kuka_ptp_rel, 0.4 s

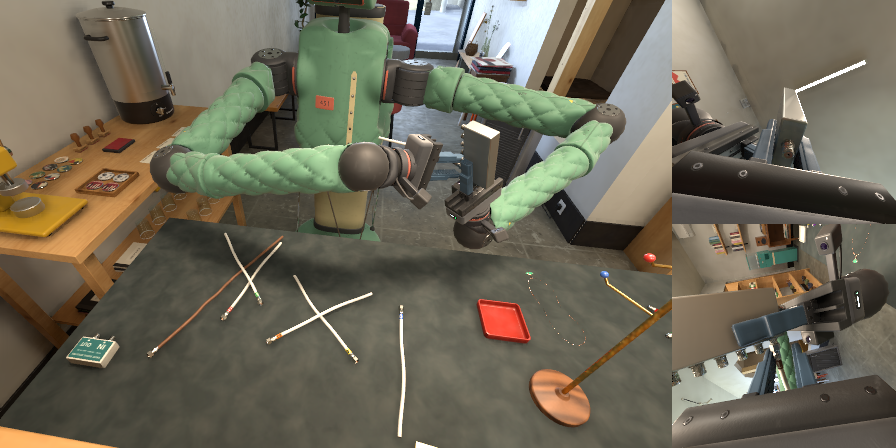R joints 79 14 -71 95 -40 48 31, 644 305 1085, -47 87 -16, 11 -13 -99, 23. L joints 92 68 -109 118 78 84 90, 684 322 1119, 18 -32 93, -59 72 36, 22. Torso joints 524. Camera 1231 132 1407, -75 -8 -65, -13 99 3

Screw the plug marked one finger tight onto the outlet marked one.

R: PTP_REL {A1 6.05, A2 0.84, A3 -3.75, A4 0.68, A5 -3.96, A6 -0.67, A7 4.21}
R: GRIP(22.4)
L: PTP_REL {A1 -0.06, A2 0.00, A3 0.02, A4 -0.04, A5 -0.06, A6 0.06, A7 0.08}
L: GRIP(0.1)
